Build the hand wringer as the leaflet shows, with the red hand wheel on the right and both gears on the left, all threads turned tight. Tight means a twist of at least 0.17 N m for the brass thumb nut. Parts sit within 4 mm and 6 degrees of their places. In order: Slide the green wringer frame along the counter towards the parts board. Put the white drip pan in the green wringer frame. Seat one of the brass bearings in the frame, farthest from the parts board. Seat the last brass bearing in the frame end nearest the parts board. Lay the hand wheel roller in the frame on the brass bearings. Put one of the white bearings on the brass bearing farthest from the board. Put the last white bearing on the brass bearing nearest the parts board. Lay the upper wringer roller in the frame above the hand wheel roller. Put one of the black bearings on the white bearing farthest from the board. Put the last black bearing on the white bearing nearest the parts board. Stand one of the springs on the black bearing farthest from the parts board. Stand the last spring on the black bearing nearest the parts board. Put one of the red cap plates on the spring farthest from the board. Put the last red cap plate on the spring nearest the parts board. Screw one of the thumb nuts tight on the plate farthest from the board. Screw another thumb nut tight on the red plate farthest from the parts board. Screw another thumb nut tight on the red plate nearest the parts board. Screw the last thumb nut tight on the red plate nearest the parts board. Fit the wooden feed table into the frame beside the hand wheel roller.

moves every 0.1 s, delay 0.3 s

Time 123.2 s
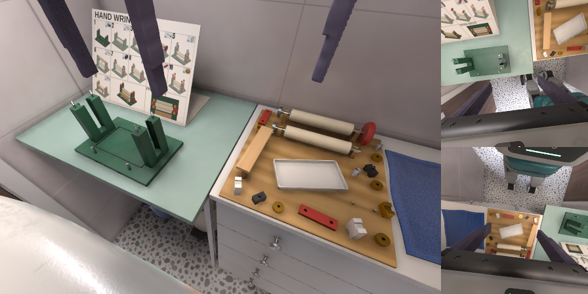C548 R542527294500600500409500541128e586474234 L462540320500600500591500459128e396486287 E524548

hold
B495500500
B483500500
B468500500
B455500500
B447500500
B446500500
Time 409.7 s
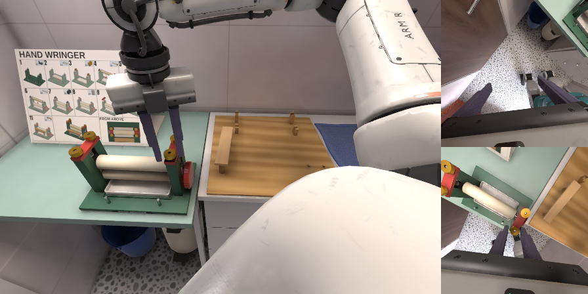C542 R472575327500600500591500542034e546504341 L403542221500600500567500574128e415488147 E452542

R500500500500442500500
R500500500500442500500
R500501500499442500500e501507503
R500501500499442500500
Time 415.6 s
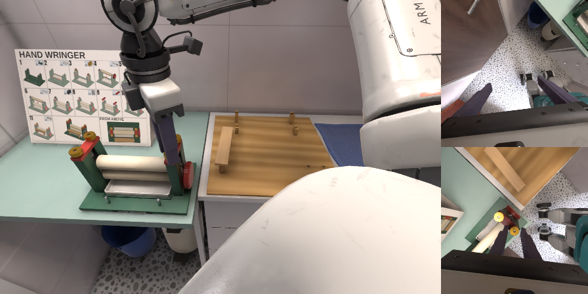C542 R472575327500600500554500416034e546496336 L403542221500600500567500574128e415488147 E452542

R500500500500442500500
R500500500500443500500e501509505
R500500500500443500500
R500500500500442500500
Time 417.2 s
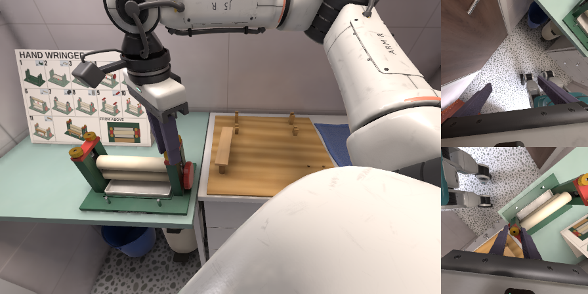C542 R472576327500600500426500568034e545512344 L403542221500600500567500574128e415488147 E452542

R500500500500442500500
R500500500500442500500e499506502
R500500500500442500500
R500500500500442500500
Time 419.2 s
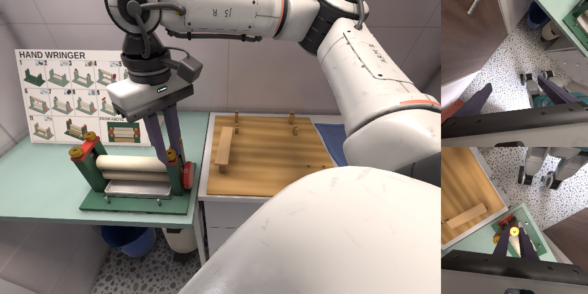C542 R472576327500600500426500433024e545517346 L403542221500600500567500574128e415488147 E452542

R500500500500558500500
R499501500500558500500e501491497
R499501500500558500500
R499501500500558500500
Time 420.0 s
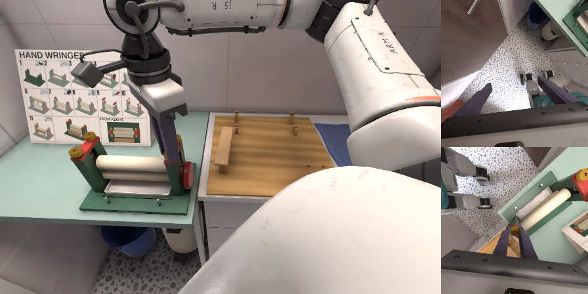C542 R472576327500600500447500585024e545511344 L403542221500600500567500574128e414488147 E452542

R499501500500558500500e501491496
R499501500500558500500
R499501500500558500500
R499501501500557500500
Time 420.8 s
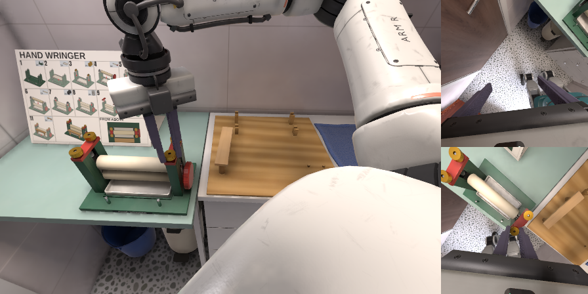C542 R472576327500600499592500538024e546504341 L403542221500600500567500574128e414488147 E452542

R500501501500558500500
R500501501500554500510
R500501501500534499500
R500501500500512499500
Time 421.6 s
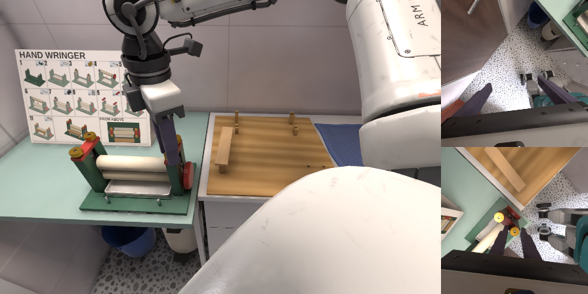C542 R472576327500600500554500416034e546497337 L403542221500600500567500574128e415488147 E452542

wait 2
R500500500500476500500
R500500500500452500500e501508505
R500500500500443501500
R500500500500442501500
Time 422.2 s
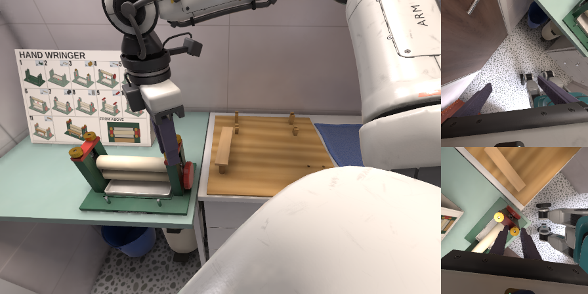C542 R472576327500600500554499416034e545497337 L403542221500600500567500574128e415488147 E452542

R500500500500442500500
R500500500500442500500e499508504
R500500500500443500500
R500500500500443500500
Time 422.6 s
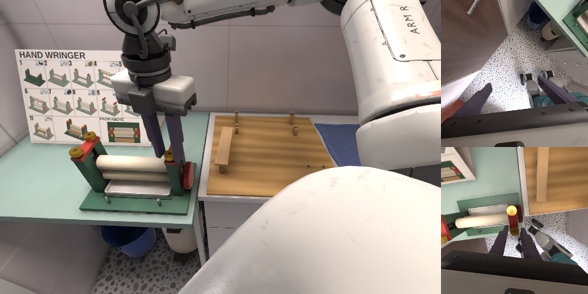C542 R472576327500600500598500479034e546501340 L403542221500600500567500574128e415488147 E452542

R500500500500442500500e500508504
R500500500500442500500
R500500500500442501500
R500501500500442500500e501508503
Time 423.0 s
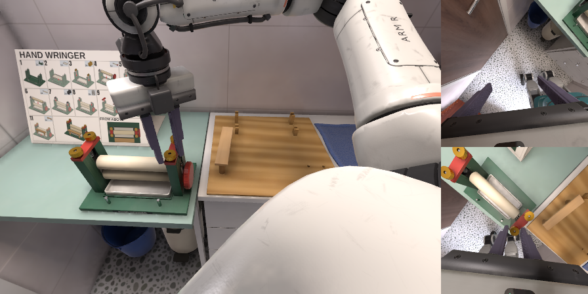C542 R472576327500600500579500561034e546505342 L403542221500600500567500574128e415488147 E452542

R500501500500442500500
R499500500500442500500
R500500500500443500500e500506503
R501500500500443500500
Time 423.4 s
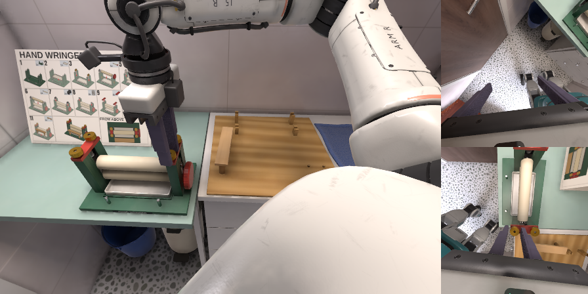C542 R472576327500600500504500600034e546509343 L403542221500600500567500574128e415488147 E452542

R500500500500442500500
R500500500500442500500e499507502
R500500500500442500500
R500500500500442500500
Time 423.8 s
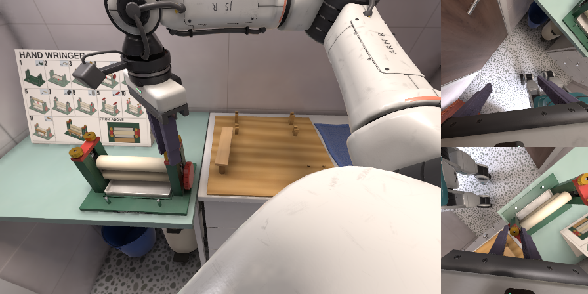C542 R472576327500600500427500568034e545512344 L403542221500600500567500574128e415488147 E452542

R500500500500442499500e499505502
R500500500500442499500
R500500500500442500500
R500501500500443500500e499504501
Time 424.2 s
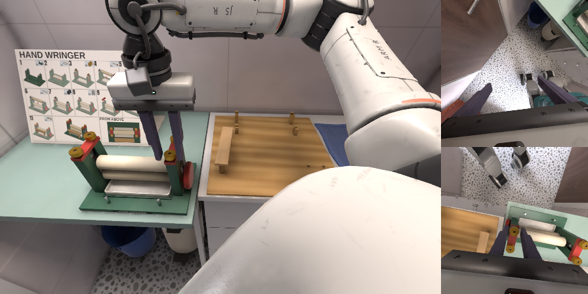C542 R472576327499600500401499487034e545516346 L403542221500600500567500574128e415488147 E452542

R500500500500443500500
R500500500500446500478
R500500500500466500500
R500500500500488500500
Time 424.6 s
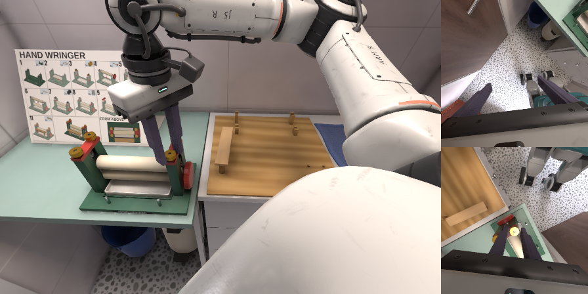C542 R472576327500600500446500416034e544518346 L403542221500600500567500574128e415488147 E452542

R500500500
hold
hold
hold
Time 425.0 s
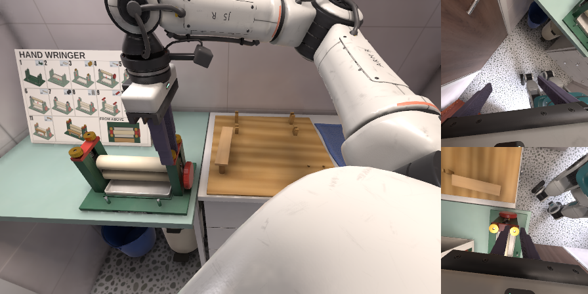C542 R472576327500600500495500400024e544519347 L403542221500600500567500574128e415488147 E452542

hold
R500500500500525500500
R500500500500550500500e501493498
R500500500500559500500
R500500500500559500500
R500500500500559500500e501492498
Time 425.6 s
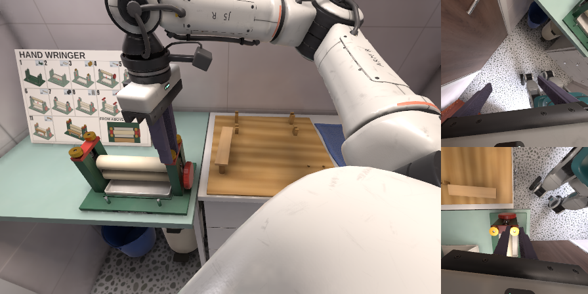C542 R472576327500600500470500405023e544519347 L403542221500600500567500574128e415488147 E452542

R500500500500560500500
R500500500500560500500
R500500500500560500500e500493497
R500500499500560500500
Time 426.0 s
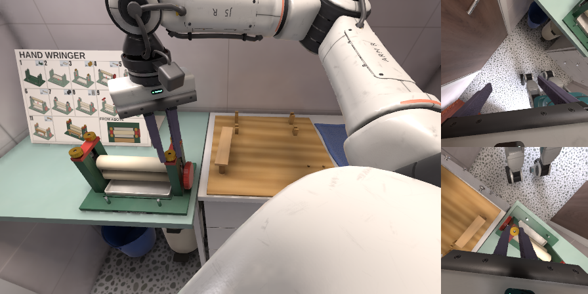C542 R472576327500600500407500464023e545516346 L403542221500600500567500574128e415488147 E452542

R500500500500560500500
R499500500500559500500e500491497
R499500500500559500500
R499500500500560500500
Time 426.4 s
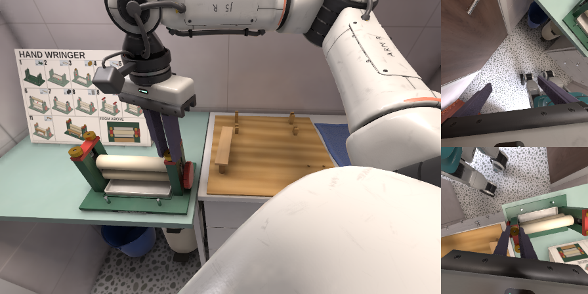C542 R472576327500600500414500551023e545513345 L403542221500600500567500574128e415488147 E452542

R499500500500560500500e501492497
R499500500500560500500
R499500500500560501500
R499500500500560501500e502490496
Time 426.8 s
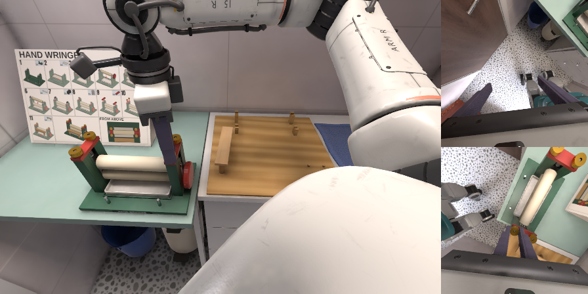C542 R472576327501600500497500600023e545509343 L403542221500600500567500574128e415488147 E452542

R500500500500560500500
R500500500500560500500
R500500500500559500500e500490495
R500500500500559500500
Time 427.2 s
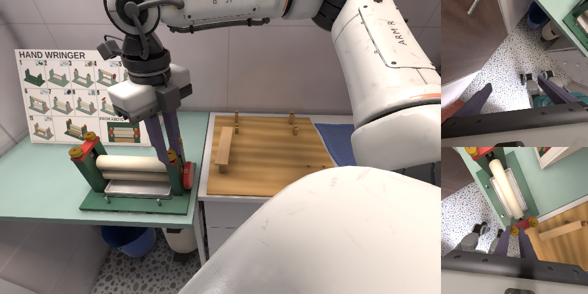C542 R472576327500600500569500573022e546507342 L403542221500600500567500574128e415488147 E452542

R500500500500556500512
R500500500500535500500
R500500500500512500500
R500500500500502500500
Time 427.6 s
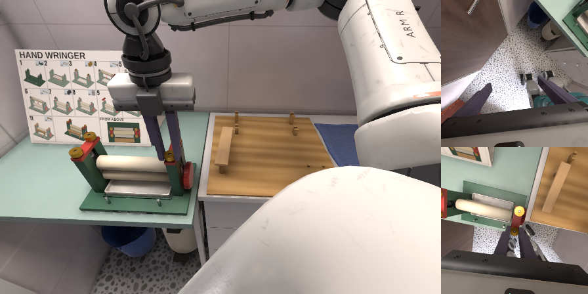C542 R472576327500600500600500493022e546502340 L403542221500600500567500574128e415488147 E452542

hold
hold
hold
hold
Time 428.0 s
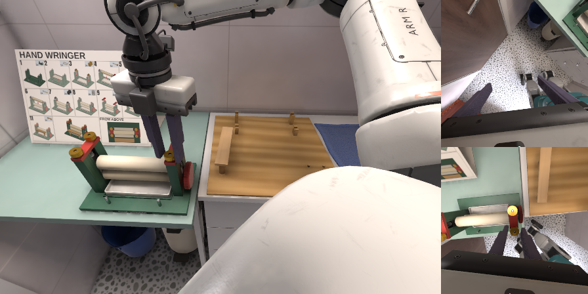C542 R472576327500600500596500472034e546501340 L403542221500600500567500574128e415488147 E452542

R500501500500477500500
R500500500500454500500e499506503
R500500500500446500500
R499500500500445500500
R500501500500445500500
R500500500500445500500e500507503
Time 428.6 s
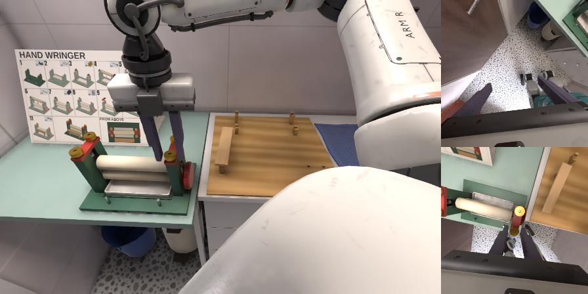C542 R472576327500600500599500515034e546503340 L403542221500600500567500574128e415488147 E452542

R500500500500445500500
R499500500500445500500
R500500500500445500500e500507503
R500500500500445500500
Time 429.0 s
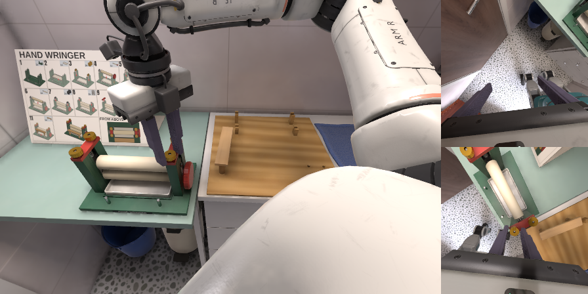C542 R472576327500600500555500583034e546506342 L403542221500600500567500574128e415488147 E452542

R500500500500445500500
R500500500500446500500e500506502
R500500500500446500500
R500500500500445500500
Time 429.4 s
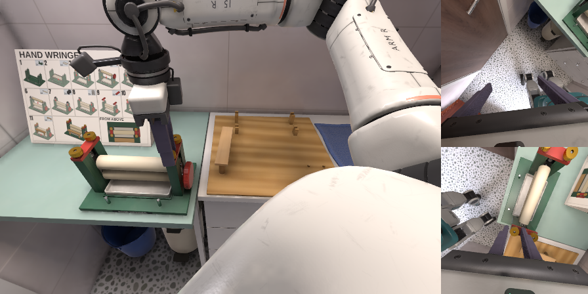C542 R472576327500600500476500597034e545510344 L403542221500600500567500574128e415488147 E452542

R500500500500445500500e499506502
R500500500499445500500
R500500500500445500500
R500501500500445500500e500505502
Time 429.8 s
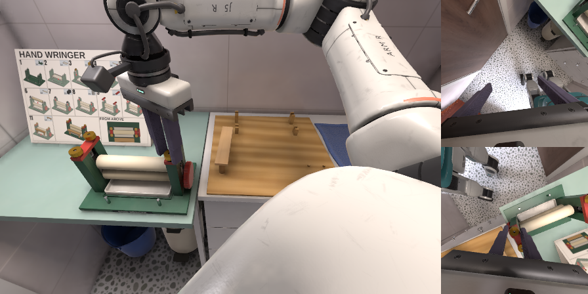C542 R472576327500600500413500549034e545513345 L403542221500600500567500574128e415488147 E452542

R500500500500445500500
R500500500500445500500
R500500500500445500500e498504501
R500500500500446500500
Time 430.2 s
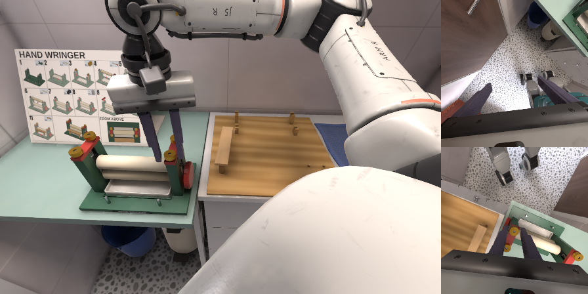C542 R472576327500600500405500468034e545516346 L403542221500600500567500574128e415488147 E452542

R500500500501446500500
R501500500501449500478
R500500500500468500500
R500500500500488500500
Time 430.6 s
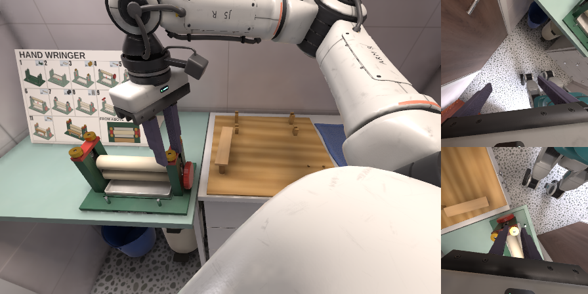C542 R472576327500600500458499409034e544518346 L403542221500600500567500574128e415488147 E452542

hold
hold
hold
hold
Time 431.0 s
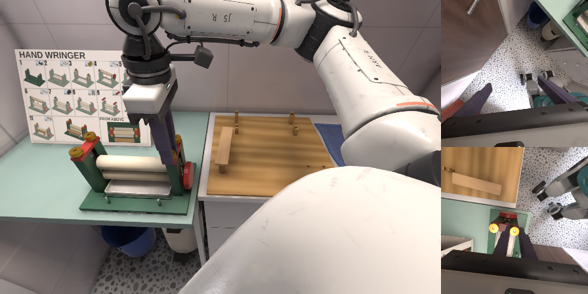C542 R472576327500600500497500400024e544520347 L403542221500600500567500574128e415488147 E452542

hold
R500500500500525500500e500493498
R500500500500550500500
R500500500500559500500
R500500500500559500500
R500500499500559500500e500493498
R500500499500560500500
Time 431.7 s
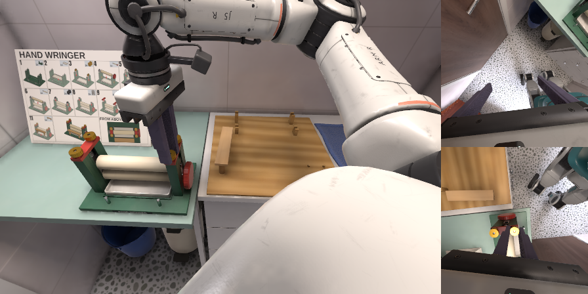C542 R472576327500600500461500408023e544518346 L403542221500600500567500574128e415488147 E452542

R500500499500560500500e501493498
R500500499499559500500
R499500499499559500500e500492497
R499500499500560500500
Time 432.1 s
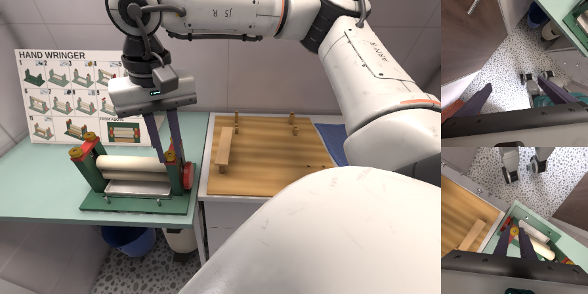C542 R472576327500600500404500472023e545516346 L403542221500600500567500574128e415488147 E452542

R499500499500560500500
R499500499500559500500e501493498
R499500499500559500500
R499500500500560500500e502491497
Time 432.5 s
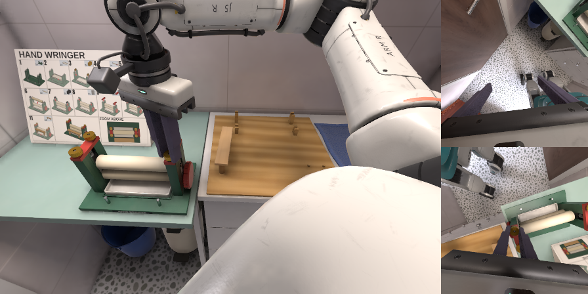C542 R472576327500600500418500558023e545513345 L403542221500600500567500574128e414488147 E452542

R499500500500560501500
R500500500500559500500e502491496
R500500500500559500500
R500501499500560500500
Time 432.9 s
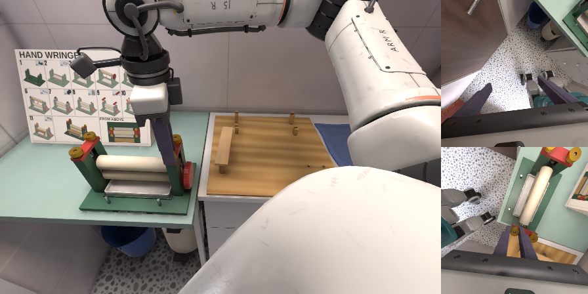C542 R472576327500600500494500600023e545510343 L403542221500600500567500574128e415488147 E452542

R500501499500561500500e501490496
R500500500500500500500
hold
hold
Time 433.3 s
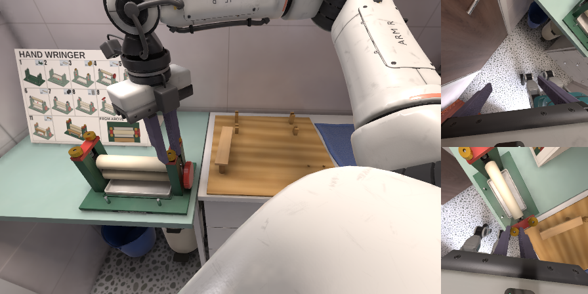C542 R472576327500600500573500568023e546506342 L403542221500600500567500574128e415488147 E452542

hold
hold
R499500501500502501500
R499500501500514501500
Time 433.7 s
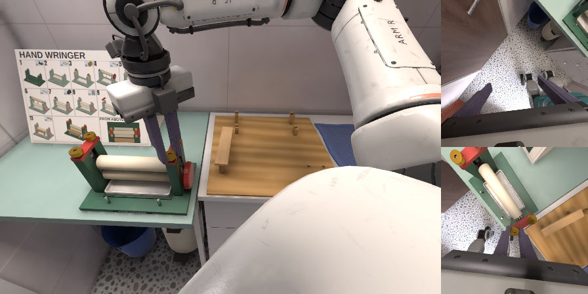C542 R472576327500600500573500568022e545506342 L403542221500600500567500574128e415488147 E452542

R499500501500527500500
R500500500500534500500
R500500499500533500500
R500500499500520500500
R500500500500507500510
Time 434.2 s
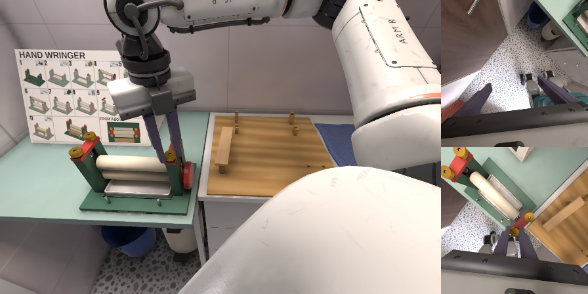C542 R472576327500600500588500548024e546506342 L403542221500600500567500574128e415488147 E452542

R499500500500501500509
hold
R500500500
hold
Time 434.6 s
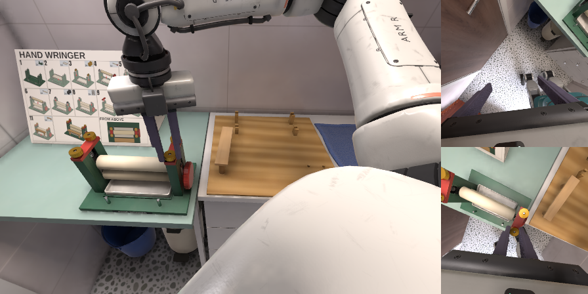C542 R472576327500600500597500525024e546505341 L403542221500600500567500574128e415488147 E452542

hold
hold
hold
hold
R500492500
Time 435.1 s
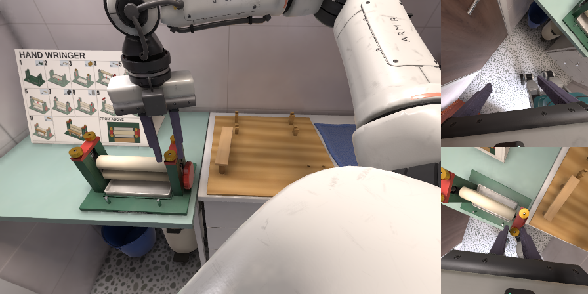C542 R472576327500600500597500525033e546505341 L403542221500600500567500574128e415488147 E452542

R501484501500501500517
R506484507500503500500
R512488514500504500500e515498498
R521494524500507500500
R527499531500509500500
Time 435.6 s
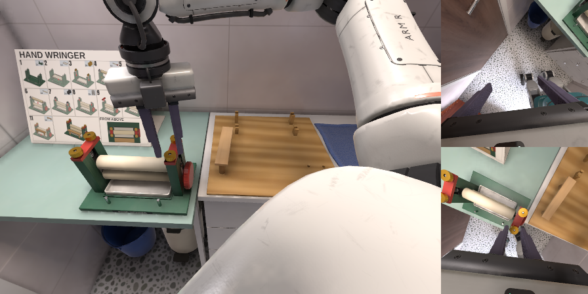C542 R473572328500600500597500524033e546504341 L403542221500600500567500574128e415488147 E452542

R531503536500510500500
R532506537500511500500
R533511537500512499500
R532516536501511499500
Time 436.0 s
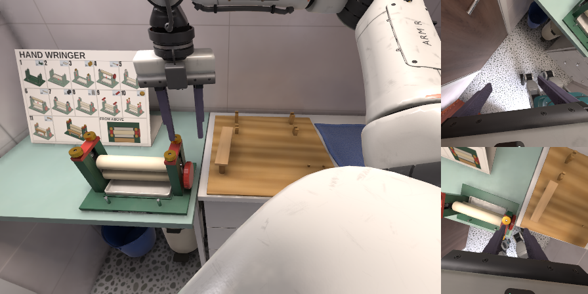C542 R482570339499600500599501513050e556506341 L403542221500600500567500574128e415488147 E452542

R529523533501510499500e522517498
R524529528500509500500e517516498
R517535520500507500500e513516499
R510538512501504499500e509519501
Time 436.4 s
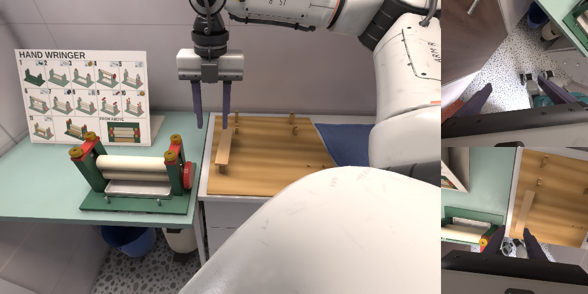C542 R496576355500600500600500496050e568515341 L403542221500600500567500574128e415488147 E452542

R505530505
R501520502
R499509500
R500503500
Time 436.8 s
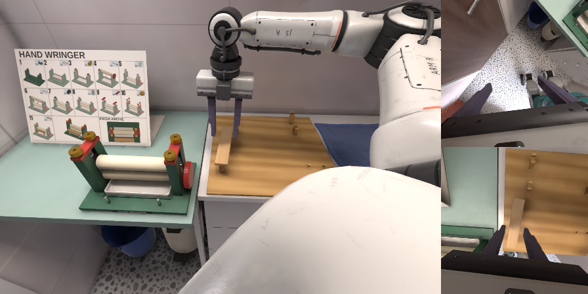C542 R503591362500600500599500488050e574522341 L403542221500600500567500574128e415488147 E452542

R500500500
hold
hold
hold
hold
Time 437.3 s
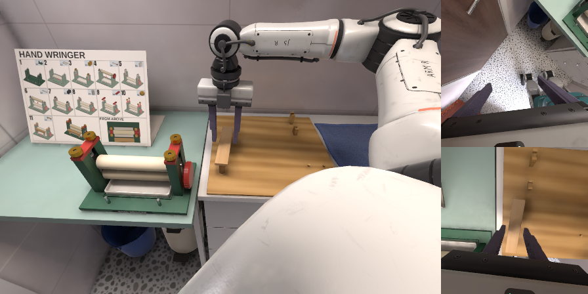C542 R503594363500600500599500488050e574524341 L403542221500600500567500574128e415488147 E452542

R500504500
R500509501
R500513501
R500513500
R500509500
R500506500
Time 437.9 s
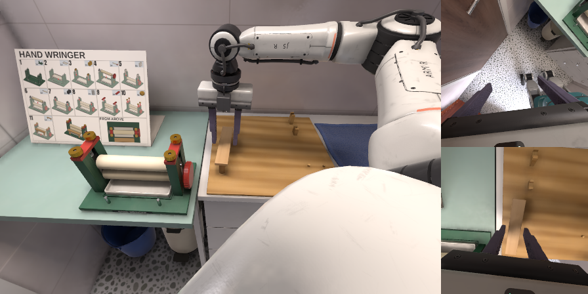C542 R503597363500600500599500488050e574524342 L403542221500600500567500574128e415488147 E452542

hold
hold
R500500500500500501474
hold
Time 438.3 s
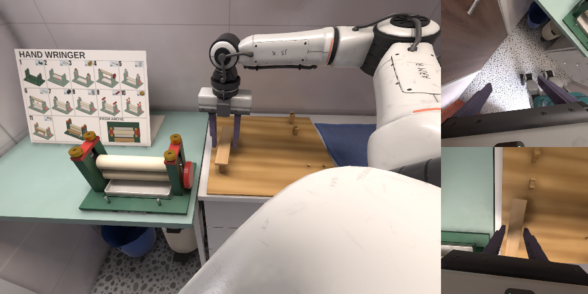C542 R503601363500600500599500488050e574525342 L403542221500600500567500574128e415488147 E452542

hold
hold
hold
hold
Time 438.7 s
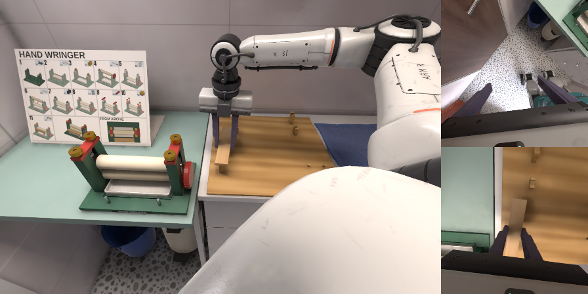C542 R503601363500600500599500488035e574526342 L403542221500600500567500574128e415488147 E452542

R499493499
R498486498500498500500
R493482495500493500500
R488480491500488499500
R482473486500483499500
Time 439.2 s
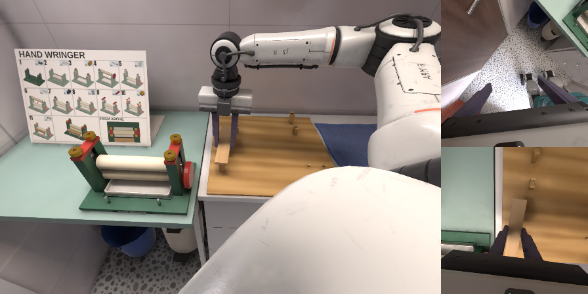C542 R502599363499600500599501488035e575526342 L403542221500600500567500574128e415488147 E452542

R477467483500478500500
R474464481500475500500
R473462479499473500500
R472461479499473500500
